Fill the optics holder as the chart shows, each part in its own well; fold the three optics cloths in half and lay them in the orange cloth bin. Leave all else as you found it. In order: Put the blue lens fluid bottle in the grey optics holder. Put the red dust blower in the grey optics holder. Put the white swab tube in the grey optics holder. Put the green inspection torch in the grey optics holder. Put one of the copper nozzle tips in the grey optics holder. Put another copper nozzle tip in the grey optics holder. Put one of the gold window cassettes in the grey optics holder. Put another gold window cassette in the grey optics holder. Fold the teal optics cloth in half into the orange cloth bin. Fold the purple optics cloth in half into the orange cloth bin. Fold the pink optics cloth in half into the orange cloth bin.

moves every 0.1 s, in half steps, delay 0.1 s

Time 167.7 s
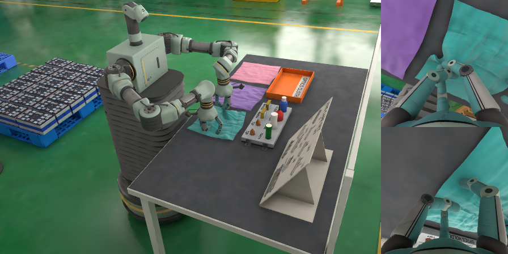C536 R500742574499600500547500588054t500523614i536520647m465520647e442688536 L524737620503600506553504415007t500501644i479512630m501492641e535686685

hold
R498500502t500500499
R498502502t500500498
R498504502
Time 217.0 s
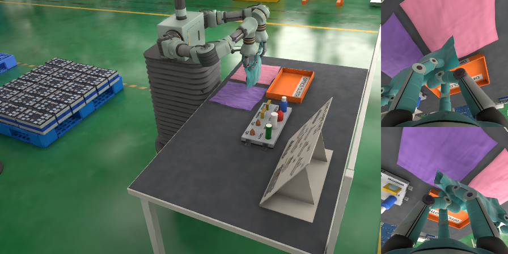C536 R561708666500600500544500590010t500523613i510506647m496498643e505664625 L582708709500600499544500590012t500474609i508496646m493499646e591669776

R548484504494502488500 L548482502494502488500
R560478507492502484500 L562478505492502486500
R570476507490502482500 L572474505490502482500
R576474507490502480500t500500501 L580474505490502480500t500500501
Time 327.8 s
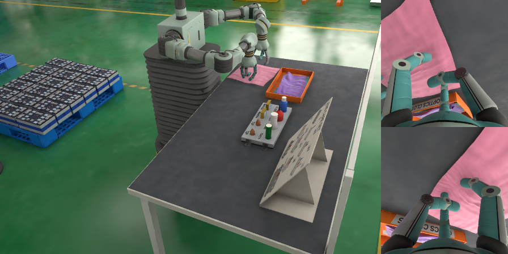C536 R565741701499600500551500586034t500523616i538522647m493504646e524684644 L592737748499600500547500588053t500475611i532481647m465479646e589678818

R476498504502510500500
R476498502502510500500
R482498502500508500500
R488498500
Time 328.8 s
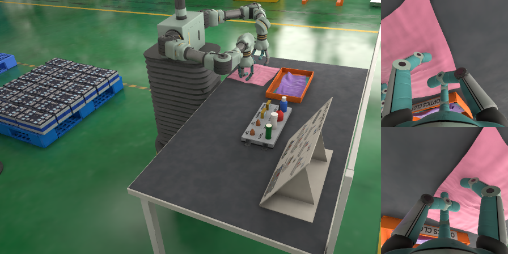C536 R561741701499600500556500583034t500523616i538522647m493504646e523686643 L592737748499600500547500588053t500475611i532481647m465479646e589678818

Rm494504500
Rm493504499
Rm493504499
Rm492504500
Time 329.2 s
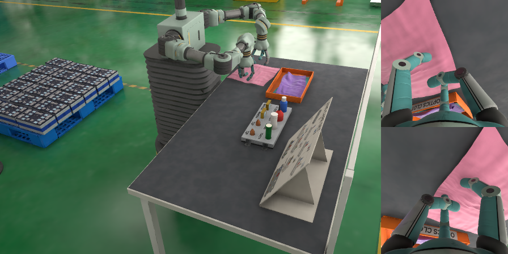C536 R561741701499600500556500583040t500523616i538522647m485509646e523686643 L592737748499600500547500588053t500475611i532481647m465479646e589678818

Rm491505501
Rm490506501
Rm490506501
Rm490506501
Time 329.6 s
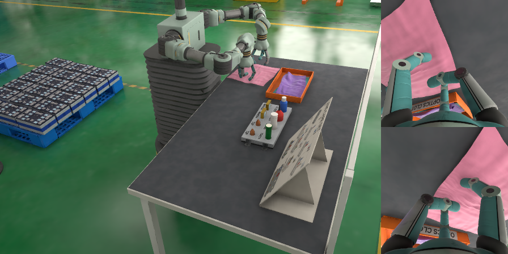C536 R561741701499600500556500583048t500523616i538522647m475514646e523686643 L592737748499600500547500588053t500475611i532481647m465479646e589678818

Rm489506500
hold
hold
hold
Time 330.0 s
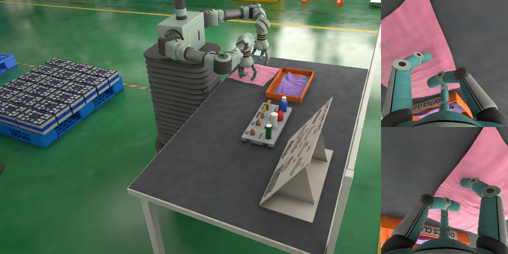C536 R561741701499600500556500583056t500523616i538522647m464521647e523686643 L592737748499600500547500588053t500475611i532481647m465479646e589678818

R498500500t500500497
R498502500
R498506500t500500497
R496508500
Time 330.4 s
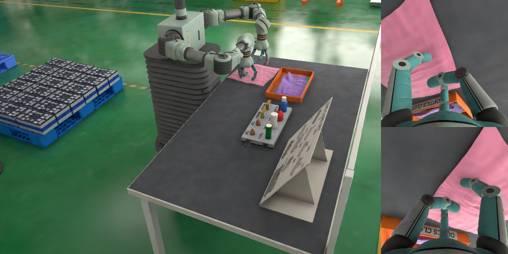C536 R561742701499600500556500583057t500523613i538522647m463521647e523686643 L592737748499600500547500588053t500475611i532481647m465479646e589678818

R496510500
R496510498t500500501
R498510498
Rt500500498
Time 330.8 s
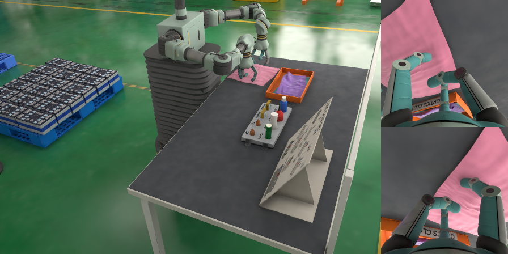C536 R561743701500600500556500583057t500523613i538522646m463521646e523687643 L592737748499600500547500588053t500475611i532481647m465479646e589678818

hold
Rt500500497
R496506498
hold
hold
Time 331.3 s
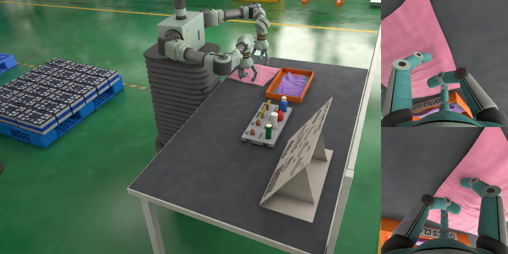C536 R561743701500600501556499583057t500523610i538521646m463521646e523687642 L592737748499600500547500588053t500475611i532481647m465479646e589678818

Rt500500501
hold
Rt500500502
Rt500500502
Rt500500503
hold
Rt500500503
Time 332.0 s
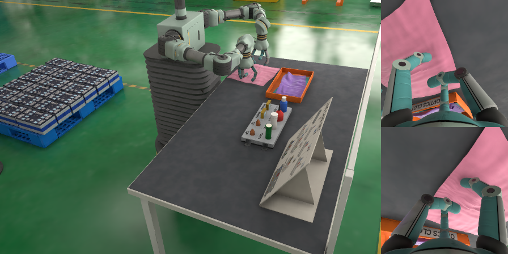C536 R561743701500600501556499583057t500523614i538522646m463521646e523687642 L592737748499600500547500588053t500475611i532481647m465479646e589678818

hold
R496508500498500500500t500500498
hold
R496506500
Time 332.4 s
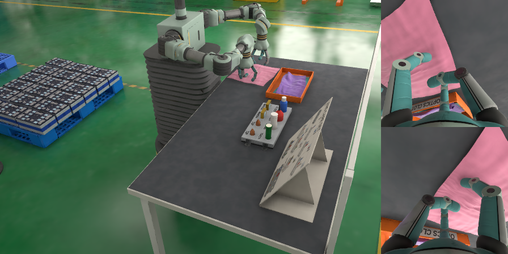C536 R561743701500600501556499583057t500523614i538522646m463521646e523687642 L592737748499600500547500588053t500475611i532481647m465479646e589678818

hold
hold
Rt500500501
hold
Rt500500502
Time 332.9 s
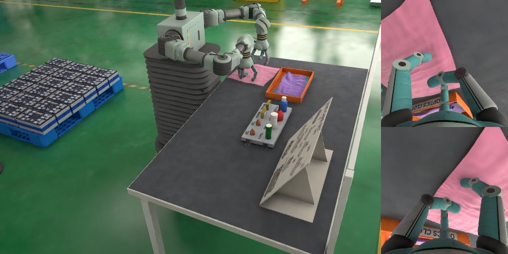C536 R561743702500600501556499583057t500523613i538521646m463521646e523687642 L592737748499600500547500588053t500475611i532481647m465479646e589678818

hold
Rt500500498
hold
hold
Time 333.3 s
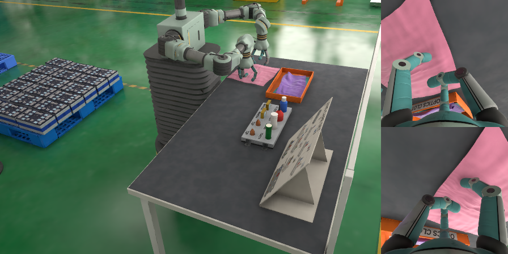C536 R561743702500600500556499583057t500523613i538521646m463521646e523687642 L592737748499600500547500588053t500475611i532481647m465479646e589678818

R498506498498500498500
hold
Rt500500501
R498508498
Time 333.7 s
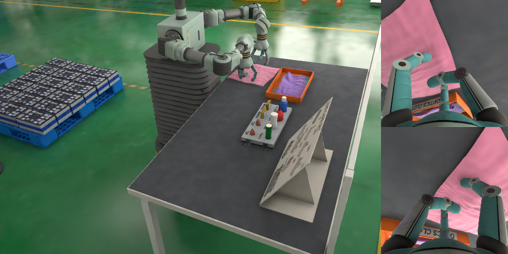C536 R561743702501600501556499583057t500523613i538521646m463521646e523687642 L592737748499600500547500588053t500474611i532481647m465479646e589678818

Rt500500502
Rt500500502
R496506498t500500503
Rt500500501
Rt500500498
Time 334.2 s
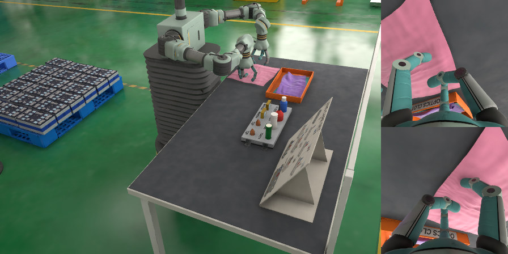C536 R561743701501600501556499583057t500523615i538522646m463521646e523687642 L592737748499600500547500588053t500475611i532481647m465479646e589678818

hold
Rt500500497
hold
Ri492496502m508496502
Rt500500501i494496503m506497503
hold
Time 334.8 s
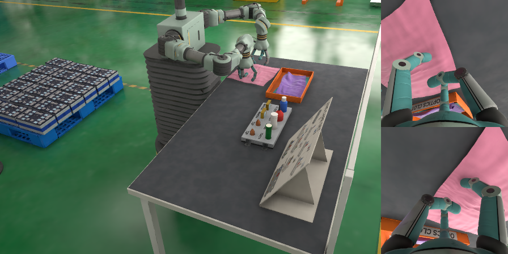C536 R561743702501600501555499583056t500524612i537521648m463521648e523687642 L592737748499600500547500588053t500475611i532481647m465479646e589678818

R498510498t500500502i494497502m507497502
Rt500500502i493497502m508496501
Rt500499503i492497502m509496501
Ri491496501m510495500
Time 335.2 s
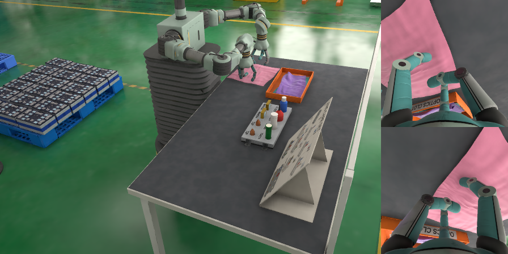C536 R561742702502600501555498583055t500523615i537520650m464519651e523687642 L591737748499600500547500588053t500474611i532481647m465479646e589678818

Rt500500498i490496500m511495499
Ri489495500m512494499
Ri488495500m512494499
Rm512494499
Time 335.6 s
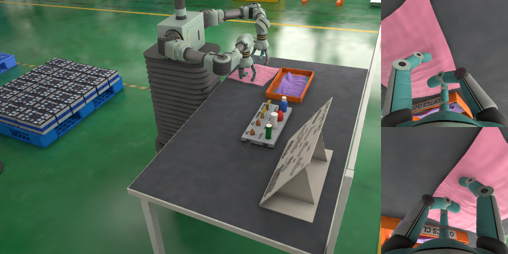C536 R561742702502600501555498583051t500523613i537519651m468517651e523687642 L591737748499600500547500588053t500475611i532481647m465479646e589678818

Ri488495499m512494498
Rt500500501i487495499m513494498
Rt500500502m513494498
Rt500500502m512494497
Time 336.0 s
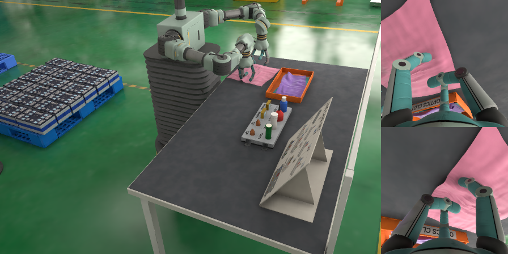C536 R561742702501600502555498583045t500523613i536519651m476513650e523687642 L591737748499600500547500588053t500474611i532481647m465479646e589678818

Rt500499503i488494499m512494497
Ri488494499m511494497
Rm509495497
hold
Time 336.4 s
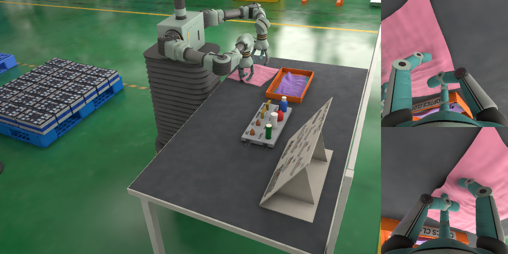C536 R561742702500600502555498583032t500523617i534519651m491505647e522687642 L591737748499600500547500588053t500475611i532481647m465479646e589678818

R498512494
R498508494
Rm501499500
R500506494
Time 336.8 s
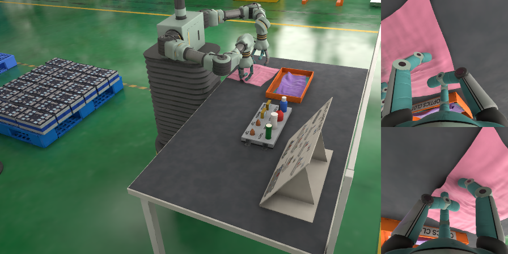C536 R561742702500600502555498583030t500523617i534520651m494503645e522687642 L592737748499600500547500588053t500475611i532481647m465479646e589678818

Ri488493499
R500504496
hold
Ri487493498
Ri487492498
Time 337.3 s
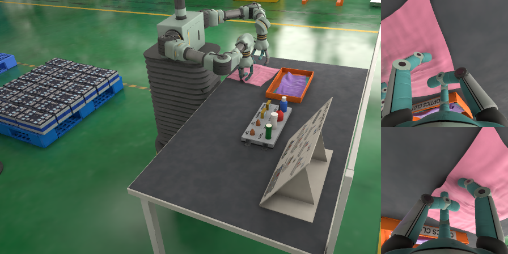C536 R561742702500600501555499583029t500522617i534519652m495503646e523687642 L592737748499600500547500588053t500474611i532481647m465479646e589678818

R500504494
Ri487492498
Ri487493498
Ri487493498
Ri487493498
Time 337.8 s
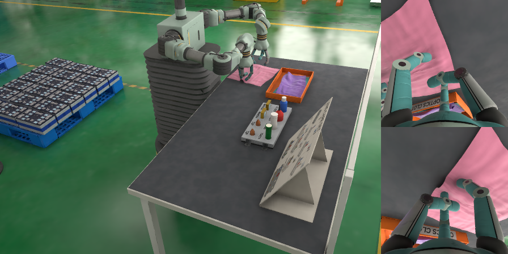C536 R561742702500600501555499583027t500523617i531518652m495503646e523687642 L592737748499600500547500588053t500475611i532481647m465479646e589678818

Ri487492498
Ri487492497
Ri486492497
R498502496i486492497
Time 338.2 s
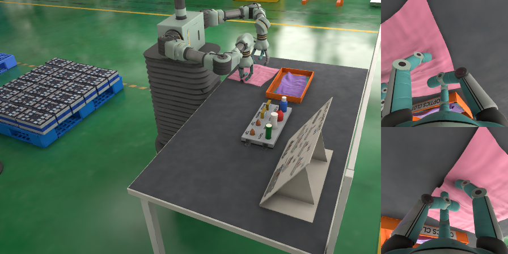C536 R561742702501600501555499583023t500523617i526515651m495503646e523686642 L592737748499600500547500588053t500475611i532481647m465479646e589678818

R498502496i487493497
Ri488493497
Ri488493496
Ri488493496
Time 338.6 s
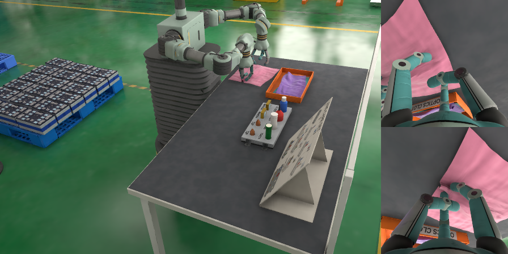C536 R561742702501600500556499583016t500522617i517509649m494503646e523686642 L592737748499600500547500588053t500475611i532481647m465479646e589678818

Ri489494496
hold
Ri495497498
hold
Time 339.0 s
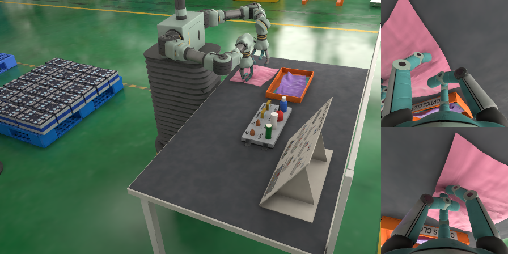C536 R561742701501600500556500583011t500523617i509505647m493502646e523686642 L592737748499600500547500588053t500475611i532481647m465479646e589678818

hold
Rt500501496 L496506496500502500500
L494512494500504500500
L492518492500506500500
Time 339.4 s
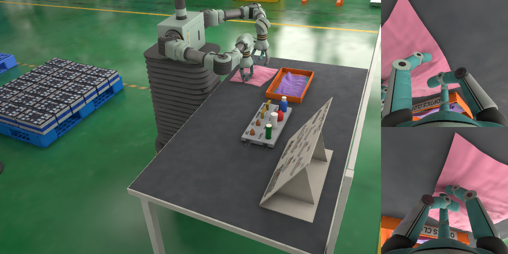C536 R561742701501600500556500583011t500523614i509505647m493502646e523686642 L591738747499600500547501588053t500474611i532481647m465479646e589678817

L492516492
L492514492502504500500
L494510494500504498500
Rt500500501 L496506494
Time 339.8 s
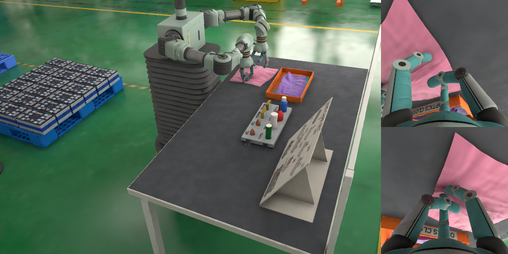C536 R561742701501600500556500583012t500524613i509505647m493502646e523686642 L591741746499600501549500587053t500475611i532481647m465479646e590680816

Rt500500502 L496504496
Rt500500501 L496502498500502500500
Rt500500498
hold
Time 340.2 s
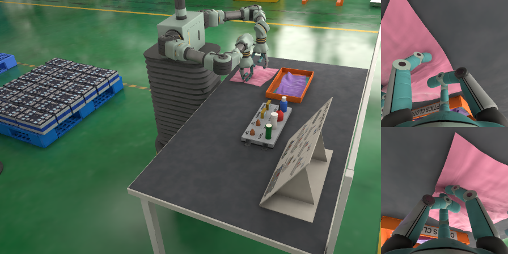C536 R561742701501600500556500583012t500524614i509505647m493502646e523686642 L590741746499600500551500586053t500475611i532481647m465479646e590680816

hold
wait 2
Li505497500m498499500
Rt500500501
Rt500500502
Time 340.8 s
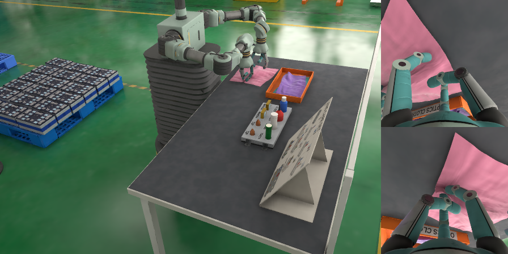C536 R561742701501600500556500583012t500524612i509505647m493502646e523686642 L590742746499600500551500586054t500475611i533481647m464479646e590680816

hold
Li501500500
Rt500500498
hold
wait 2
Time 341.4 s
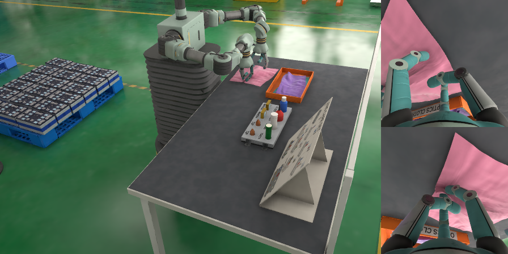C536 R561742701501600500556500583012t500524612i509505647m493502646e523686642 L590742746499600500551500586058t500474611i537479647m463478646e590680816

hold
Rt500500501
L498502500
Rt500500502 L498504500
L498506500
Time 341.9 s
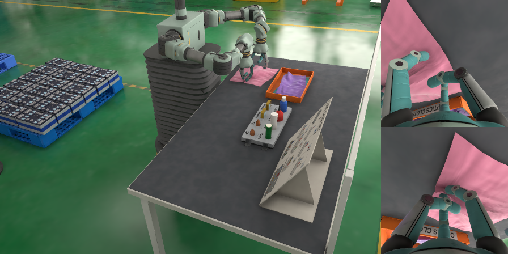C536 R561742701501600500556500583012t500524613i509505647m493502646e523686642 L590742746499600500551500586058t500475611i537479647m463478646e590681816

L498504498
Rt500500498 L496504498
L496504498
L496504500
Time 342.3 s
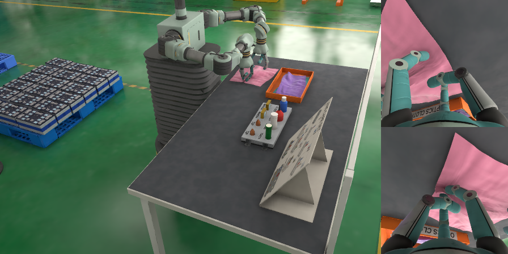C536 R561742701501600500556500583012t500524612i509505647m493502646e523686642 L590743746499600500551500586058t500475611i537479647m463479646e590681816

hold
L498504500
Rt500500501
L498506500
Rt500500502
Rt500500502
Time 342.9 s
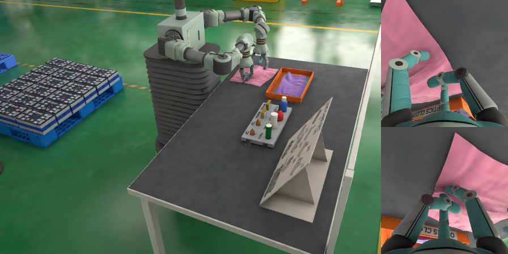C536 R561742701501600500556500583012t500524612i509505647m493502646e523686642 L590743746499600500551501586058t500475611i537479646m463479646e590681816

hold
Rt500500498
hold
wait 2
R502498502
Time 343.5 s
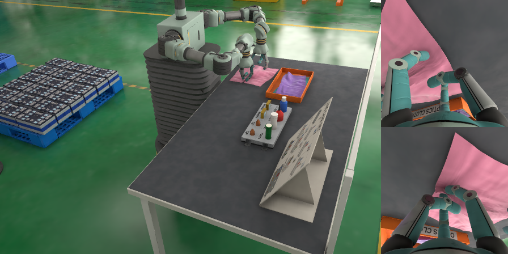C536 R561742701501600500556500583012t500524612i509505647m493502646e523686642 L590743746499600500551501586058t500475611i538479646m463479646e590681816

R506496504500498500500t500500501
R510496506
R512496508500496500500t500500502
R512496508500496500500
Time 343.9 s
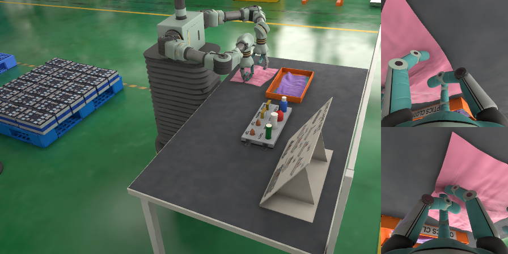C536 R562742702501600500555500584012t500524613i509505647m493502646e524686644 L590743746499600500551501586058t500475611i538479646m463479646e590681816

R512496508500494500500
R512496508t500500498
R512496508500496502500
hold
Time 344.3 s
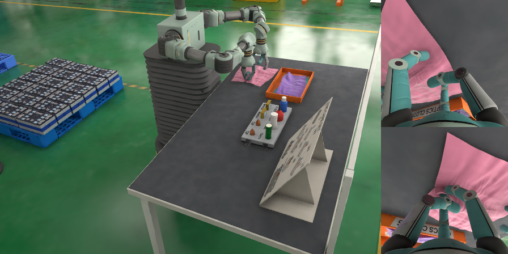C536 R564742704501600499553500585012t500524612i509505647m493502646e525685646 L590743746499600500551501586058t500474611i538479646m463479646e590681816

R504498504
hold
Rt500500501
hold
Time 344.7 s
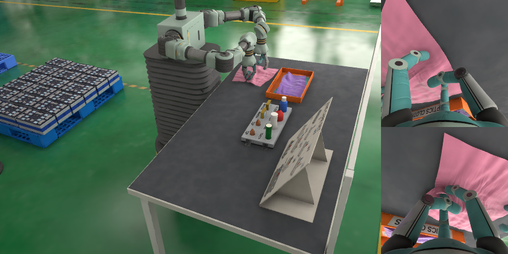C536 R565742704500600499552501585012t500524612i509505647m493502646e526685646 L591743746499600500551501586058t500475611i538479646m463479646e590681816

Rt500500502
Rt500499502
hold
Rt500500498 Li492504502m507504502
Li493503503m506503503
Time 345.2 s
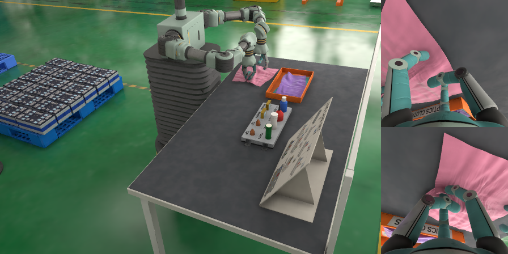C536 R565742704500600499552501585011t500523614i509505647m493502646e526685646 L590743746499600499551501586057t500475611i537480647m463479646e590681816

hold
Li492503502m507503502
Li490503501m507503502
Li489504500m508503501
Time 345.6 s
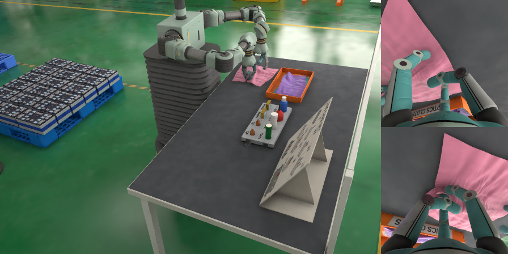C536 R565742704500600500552500585011t500523612i509505647m493502646e526685646 L590742745499600499551501586056t500475611i537481650m464481649e590681816

Rt500500501 Li488504500m509504501
Rt500500502 Li487505499m511504500
Rt500500502 Li487505499m511505500
Li486505498m512505499
Rt500500498 Li486505498m512505499
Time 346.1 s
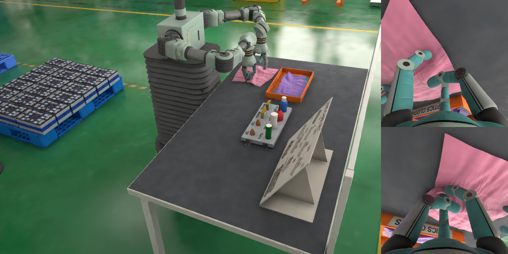C536 R565742704500600500552500585011t500523614i509505647m493502646e526685646 L590742745499600499551502586052t500475611i534483651m466482651e590681816

Li486505498m513505499
Li488505498m512506499
Li489506498m512506499
Li489506497m512507498
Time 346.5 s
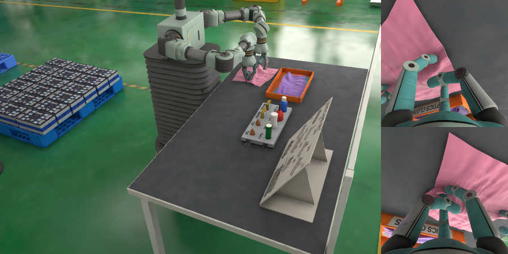C536 R565742704500600500552500585011t500523611i509505647m493502646e526685646 L591742745501600498551502586041t500474611i521488649m469482651e590681816

Rt500500501 Li489506497
Li490506496m512507498
Rt500500502 Li492505497
Rt500500502
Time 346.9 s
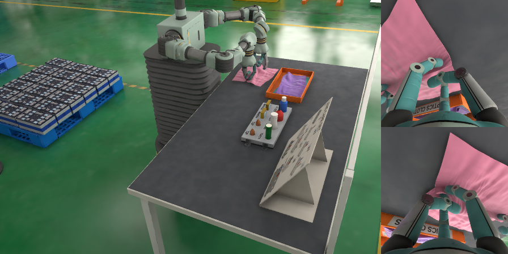C536 R565742704500600500552500585012t500524612i509505647m493502646e526685646 L591742745501600498551502586032t500475611i509495646m469482651e590681816

L492512508
Rt500500498 L492510508
L492506508
hold
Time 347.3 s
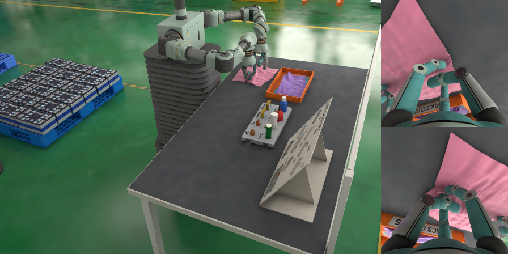C536 R565742704500600500552500585012t500524612i509505647m493502646e526685646 L591742745501600498551501586028t500475611i504498644m469482651e590681816

L492504508
hold
Rt500500501 Lm513507498
Lm513507497
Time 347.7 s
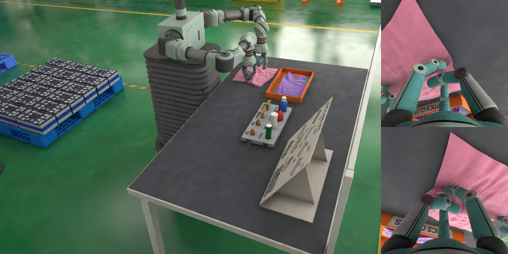C536 R565742704500600500552500585012t500523611i509505647m493502646e526685646 L591742745500600498551501586027t500475611i504498644m470483651e590681816

Rt500500502 L494504504m513507497
Rt500500502 Lm513507497
Lm512507497
Rt500500498 Lm511507497
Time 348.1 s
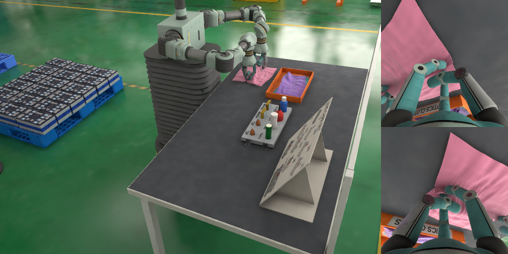C536 R565742704500600500552501585011t500523614i509505647m493502646e526685646 L591742745500600499551501586020t500475611i504498644m479488650e590681816

Lm511507497
Lm510506497
Lm510506497
L496502500
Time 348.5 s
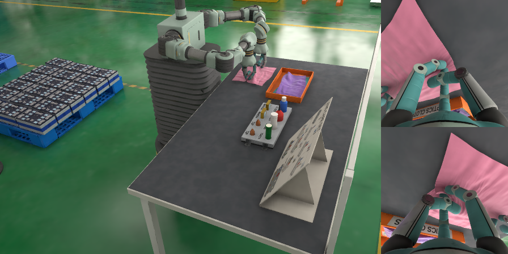C536 R565742704500600499552501585012t500523611i509505647m493502646e526685646 L590742746499600500551500586013t500475611i505499644m488493648e590681816

Rt500500501 L498502500
Lt500500498
Rt500500502 Lt500500497
Rt500500502 Lm505503498
hold
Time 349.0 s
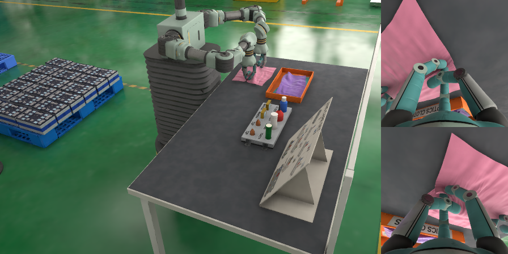C536 R565742704500600499552501585012t500524613i509505647m493502646e526685646 L590742746499600500551500586013t500475609i505499644m489494648e590681816

Rt500500498
Lt500500501
hold
Lt500500502
Lt500500501
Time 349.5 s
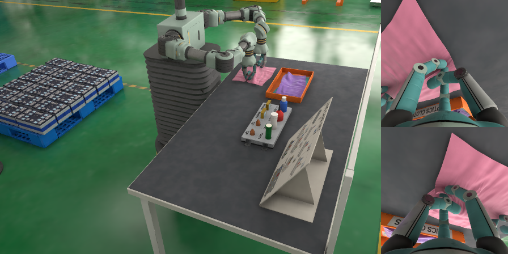C536 R565742704500600500552501585012t500524612i509505647m493502646e526685646 L590742746499600500551500586012t500475609i506499644m490494648e590681816

Rt500500501 Lt500500498
R498496500
R498492500t500500502 L498496502
R498486500t500500502 L498490500
R500480498500498498500 L498484500
